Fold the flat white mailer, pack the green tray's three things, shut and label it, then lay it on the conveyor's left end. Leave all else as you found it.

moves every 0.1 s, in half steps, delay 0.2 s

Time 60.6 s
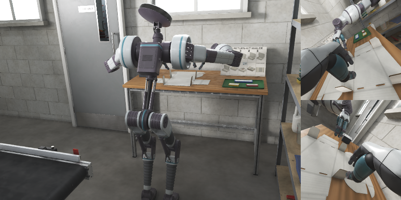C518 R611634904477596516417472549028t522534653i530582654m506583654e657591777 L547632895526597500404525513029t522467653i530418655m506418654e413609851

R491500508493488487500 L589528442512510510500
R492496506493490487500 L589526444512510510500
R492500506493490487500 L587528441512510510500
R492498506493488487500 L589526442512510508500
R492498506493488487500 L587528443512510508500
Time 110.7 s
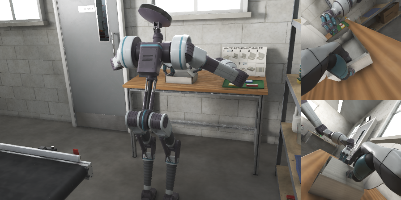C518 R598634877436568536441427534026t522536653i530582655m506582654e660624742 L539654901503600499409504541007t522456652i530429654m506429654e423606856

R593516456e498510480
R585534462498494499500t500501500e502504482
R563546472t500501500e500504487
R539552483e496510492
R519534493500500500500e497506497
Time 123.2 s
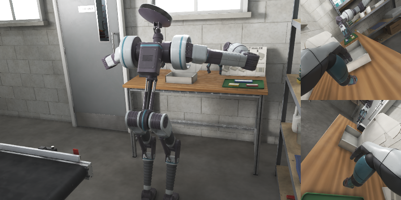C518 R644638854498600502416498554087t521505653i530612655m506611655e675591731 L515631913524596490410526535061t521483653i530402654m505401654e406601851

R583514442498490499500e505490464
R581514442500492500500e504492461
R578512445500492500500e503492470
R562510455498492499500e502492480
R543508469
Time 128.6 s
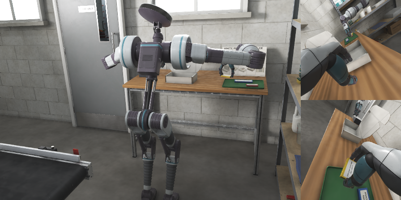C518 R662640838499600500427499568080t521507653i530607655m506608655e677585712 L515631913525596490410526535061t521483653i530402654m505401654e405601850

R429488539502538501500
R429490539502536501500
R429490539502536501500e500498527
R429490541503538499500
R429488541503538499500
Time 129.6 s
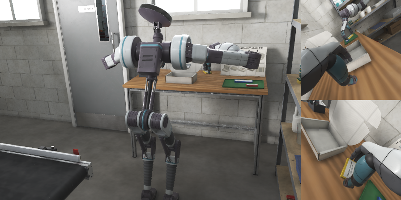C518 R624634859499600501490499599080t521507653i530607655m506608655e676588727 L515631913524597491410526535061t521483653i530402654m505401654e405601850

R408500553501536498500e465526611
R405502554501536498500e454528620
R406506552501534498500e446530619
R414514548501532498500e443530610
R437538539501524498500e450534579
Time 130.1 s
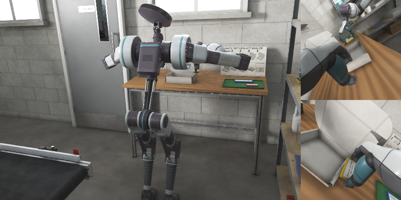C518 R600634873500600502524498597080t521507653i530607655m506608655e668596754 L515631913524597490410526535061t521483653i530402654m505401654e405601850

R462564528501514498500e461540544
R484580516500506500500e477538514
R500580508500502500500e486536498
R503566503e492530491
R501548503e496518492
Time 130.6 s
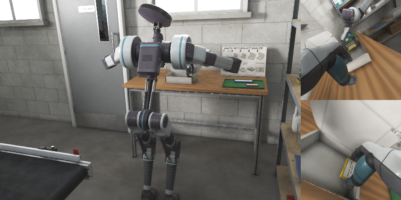C518 R588650881500600501540499592080t521507653i530607655m506608655e656607771 L515631913524597491410526535061t521483653i530402654m505401654e405601850

R500532500
R498520499
R500510500
hold
hold
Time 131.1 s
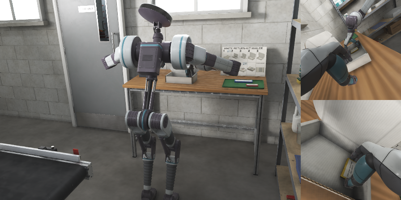C518 R588658882501600502539498592080t521507653i530607655m506608655e655610770 L515631913525596491410526535061t521483653i530402654m505401654e405601850

hold
hold
hold
R501500498
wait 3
Rt500505500i500497500m500498500
R500498500t499500500i500499500m500499500
Rt500499500i500501500m500501500
Ri500501500
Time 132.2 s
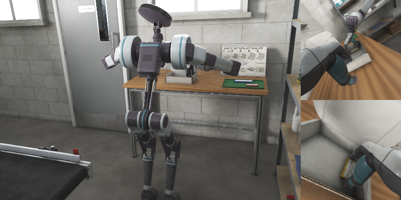C518 R588659881501600502539498592080t521507653i530607655m506608655e655611770 L515631913525596491410526535061t521483653i530402654m505401654e405601850

Rt501500500i500502500m500502500
Rt500499500m500502500
Rt500495500i500505500m500505500
Rt500494500i500506500m500506500
Rt500496500
hold
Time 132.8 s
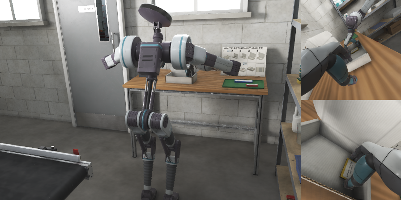C518 R588658881501600502539498592089t521502653i530612655m506612655e655611770 L515631913525596491410526535061t521483653i530402654m505401654e405601850

R500498500
Ri500501500
R500498500
R500498500
R500488500
R500472500
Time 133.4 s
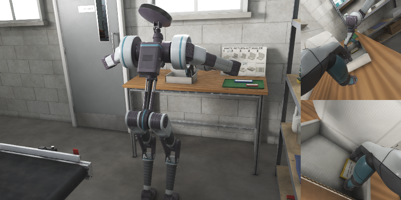C518 R588658881501600502539498592096t521500653i530616655m506616655e655611770 L515631913525596491410526535061t521483653i530402654m505401654e405601850

R498452499
R497434495e505472512
R496424492e508462513
R497424491e507464513
R496442492e503474509
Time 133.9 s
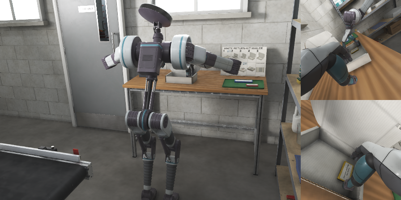C518 R588648881501600502539498592096t521500653i530616655m506616655e656607771 L515631913524596490410526535061t521483653i530402654m505401654e405601850

R499474497
R500496500
hold
hold
R521496486t500504500i500498500m500497500
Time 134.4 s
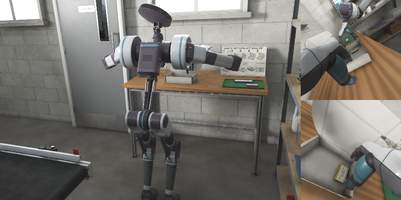C518 R587636879501600502539498592096t521500653i530616655m506616655e657601772 L515631913525596491410526535061t521483653i530402654m505401654e405601850

R545490470500498500500t500505500i500496500m500496500
R566486456
R579488447500498500500i500499500m500499500e545478418
R586490454500496500500t500506501i500498500m500498500e545472411
R591496464t500501500i500501500m500500499e536474417
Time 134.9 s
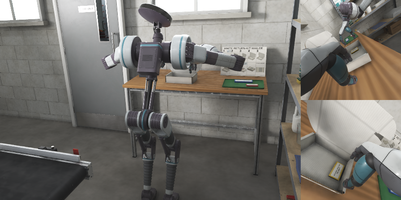C518 R596635874501600502539498592088t521504653i530613655m506612655e662600764 L515631913525596490410526535061t521483653i530402654m505401654e405601850

R594504473500498500500i500499500m500499500e531478420
R598508480500498500500e525480426
R601508485500498500500e519484433
R601510485499498502500e515484438
R601512485500498500500e515482440
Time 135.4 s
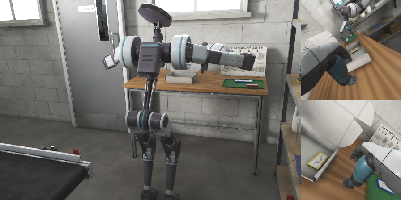C518 R621634865501600502536497593086t521505653i530612655m506611655e672593741 L515631913525596491410526535061t521483653i530402654m505401654e405601850

R601510485500498500500e514478443
R599510485500498500500
R599510485
R602510484502498501500
R601510485
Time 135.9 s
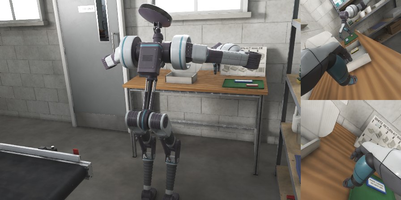C518 R649637861501600501534498594086t521505653i530612655m506611655e676588726 L515631913525596491410526535061t521483653i530402654m505401654e405601850

R601510485500498500500
R599510485501498498500
R599510485501498498500e503486478
R599510485
R599510485500498500500
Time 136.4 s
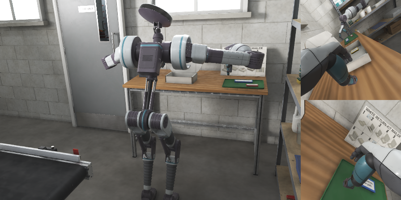C518 R676640857500600502532498595086t521505653i530612655m506611655e677586716 L515631913525596491410526535061t521483653i530402654m505401654e405601850

R595510486
R575508488
R553506491501500498500
R526502498
R506500500
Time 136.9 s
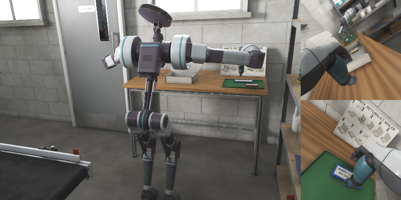C518 R701642853500600501530499595086t521505653i530612655m506611655e677585714 L515631913524596491410526535061t521483653i530402654m505401654e405601850

hold
hold
R502534488
R503564478
R503570482e498508487
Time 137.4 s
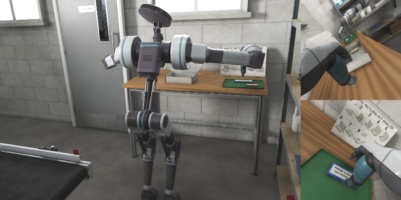C518 R705642853501600502530498595086t521505653i530612655m506611655e677585714 L515631913525596491410526535061t521483653i530402654m505401654e405601851

R502558492e499506497
R501542498
R498528499500502500500
R499512502
hold
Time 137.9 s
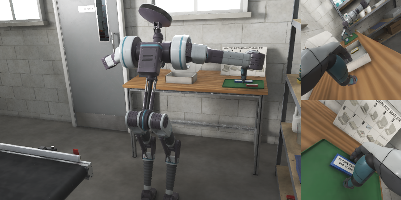C518 R705658849501600502530498595085t521505653i530612655m506611655e677588713 L515631913524596490410526535061t521483653i530402654m505401654e405601850

R500508500m500502500
hold
Rt501502501m500499500
R500504500t501506500i500496500m500495500
R500500500t501509500i500492500m500491500
Rt501511500i500490500m500489500
Rt500511500i500489500m500489500
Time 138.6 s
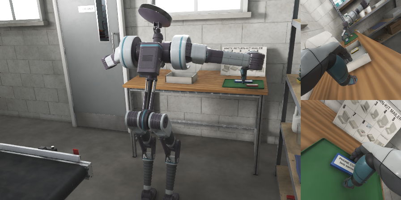C518 R705659849501600501531498595083t521506653i530611655m506609655e677588713 L515631913525596491410526535061t521483653i530402654m505401654e405601850

Rt500511500i500489500m500489500
Rt500510500i500489500m500489500
Rt500509500i500489500m500495500
Rt500501500i500500499m500500499
Rt500505499i500499499m500500499
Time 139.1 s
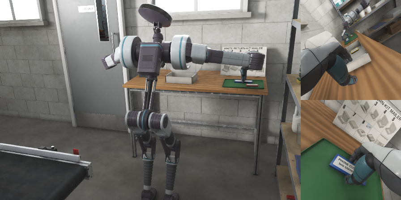C518 R705658849501600502531498595055t521519653i530595655m506593655e677588713 L515631913525596491410526535061t521483653i530402654m505401654e405601850

R500502500t501508499i500497499m500498499
hold
Rt500510499i500493499m500494499
hold
R500498500
R500482500
R500458500
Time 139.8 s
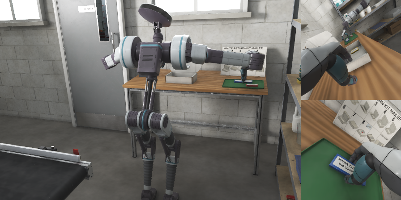C518 R705658849501600502531498595053t521519653i530593654m506592654e677588713 L515631913525596491410526535061t521483653i530402654m505401654e405601850

R500430500
R500416500
R500440500
hold
hold
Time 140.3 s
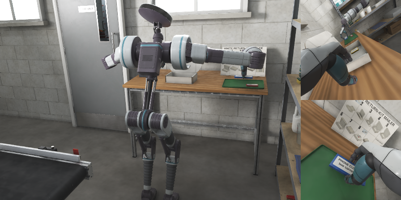C518 R705645850501600502531498595053t521519653i530593654m505592654e677584711 L515631913525596491410526535061t521483653i530402654m505401654e405601850

hold
hold
R500498500
hold
R500498500
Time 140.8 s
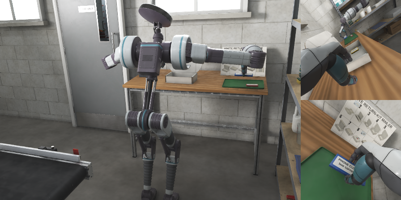C518 R705643849501600502531498595053t521519653i530593654m505592654e678584711 L515631913524596491410526535061t521483653i530402654m505401654e405601850

hold
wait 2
R472496504
R441494509
R416490514500502500500e501492498
R401488515
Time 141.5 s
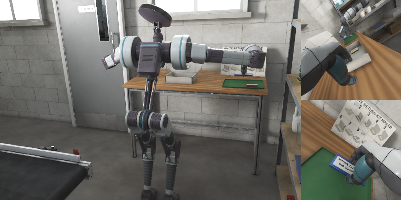C518 R703642850501600502531498595053t521519653i530593654m505592654e678584711 L515631913524596491410526535061t521483653i530402654m505401654e405601850

R395488515500502500500
R393492515
R394490517499502502500
R394488517
R392488517498502499500e499506535
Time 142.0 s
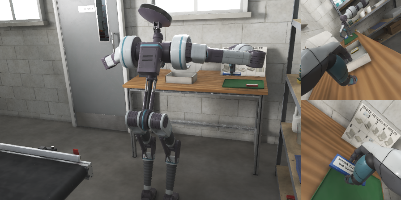C518 R677639853501600502533497594053t521519653i530593654m505592654e678584713 L515631913524596490410526535061t521483653i530402654m505401654e405601850

R395488515498502499500e498508541
R395488515500502500500e494516546
R395490515e492518552
R394490517499502502500
R394490517
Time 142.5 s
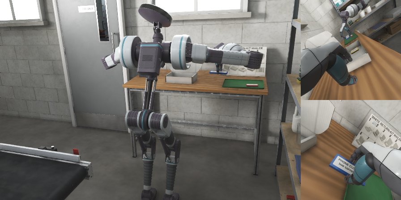C518 R648636858501600502535497594053t521519653i530593654m505592654e677587723 L515631913525596491410526535061t521483653i530402654m505401654e405601850

R395490522498502499500
R397492527498502499500e478520583
R400496538e474518590
R402498545500502500500e466520596
R403500549e459524598
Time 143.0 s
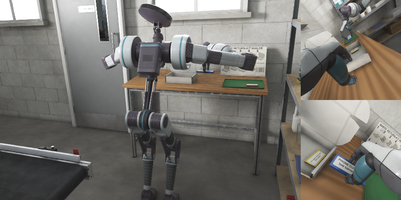C518 R619633863501600502537498593053t521519653i530593654m505592654e672594741 L515631913524597491410526535061t521483653i530402654m505401654e405601850

R405500550e455520597
R405502550e449518597
R405500550e445516594
R404500552500502500500e440512592
R407502550e437512587
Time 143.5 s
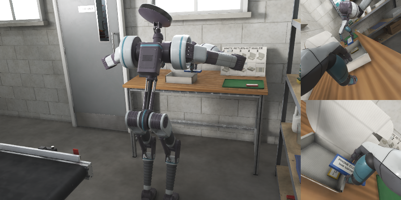C518 R592633876501600502538498592053t521519653i530593654m505592654e661599768 L515631913524597490410526535061t521483653i530402654m505401654e405601851

R409504549e435510580
R417516545e439514569
R439538535e453520544
R465562525e469530520
R489576515e484536499
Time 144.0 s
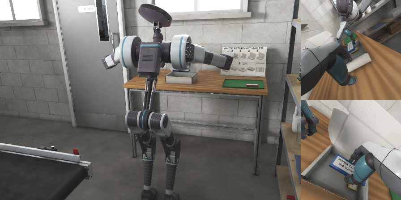C518 R567635889501600501539499592053t521519653i530593654m505592654e643602790 L515631913524596491410526535061t521483653i530402654m505401654e405601851

R501578509e491538489
R503564503e496530486
R502550501e497522489
R502530501e500514492
R501522498e499510496
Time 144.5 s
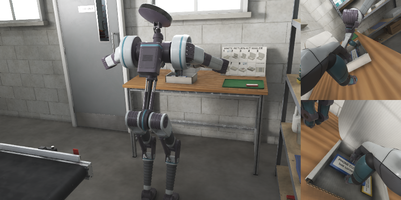C518 R563653893501600501539499592053t521519653i530593654m505592654e638611792 L515631913524597491410526535061t521483653i530402654m505401654e405601850

hold
R500502500502502501500
hold
hold
Rt500508499i500496500m501497499
